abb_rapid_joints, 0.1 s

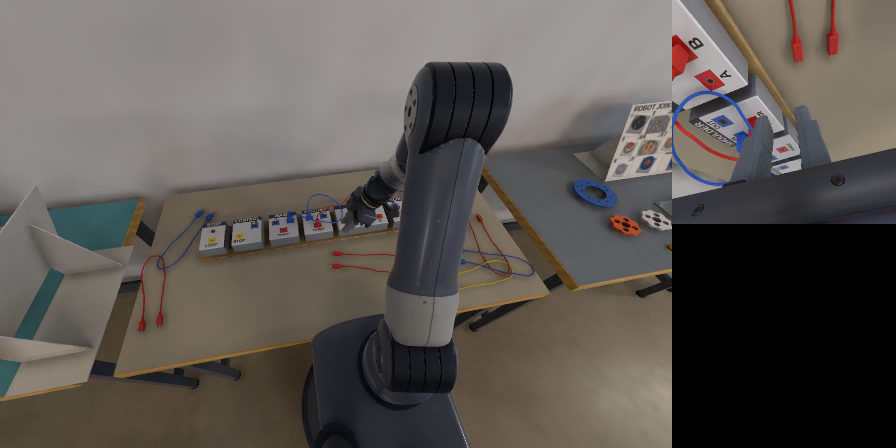R joints 11 39 102 40 49 56, 457 30 137, 5 48 -88, -99 11 0, 23. Torso joints 574. Base. Head -10 54. Camera 13 141 770, 58 -10 -81, -18 -98 0
MoveAbsJ [11.4,38.6,102.3,39.5,49.2,56.0], vmax, fine, tool0;
g_MoveTo 22.9;
Set_torso [573.7];
Set_base [0.0,0.0,0.0];
Set_head [-10.1,54.0];

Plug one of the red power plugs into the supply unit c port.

MoveAbsJ [19.6,42.7,104.1,48.9,54.0,41.5], vmax, fine, tool0;
Set_base [0.1,-0.2,0.0];
Set_head [-10.0,54.1];
